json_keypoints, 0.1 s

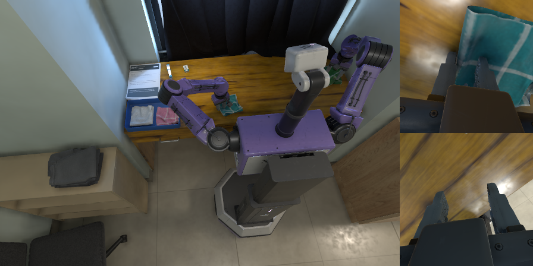R 493 -455 161, -1 0 -100, -57 -82 0, 56. L 448 176 13, 2 -5 -100, 31 -95 5, 28. Base. Camera -342 318 1179, 47 0 -88, -8 -100 -4
{"right": {"points": [493.9, -455.7, 281.0, 514.8, -424.5, 161.0, 471.4, -486.4, 161.1]}, "left": {"points": [445.3, 181.9, 133.2, 455.0, 153.6, 14.6, 440.1, 199.3, 12.2]}, "base": [0.0, 0.0, 0.000]}

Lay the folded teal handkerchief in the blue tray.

{"right": {"points": [494.4, -455.3, 281.3, 515.3, -424.1, 161.2, 471.9, -486.0, 161.4]}, "left": {"points": [446.5, 183.0, 129.1, 453.6, 158.9, 10.2, 441.5, 195.9, 8.3]}, "base": [0.2, 0.0, 0.001]}
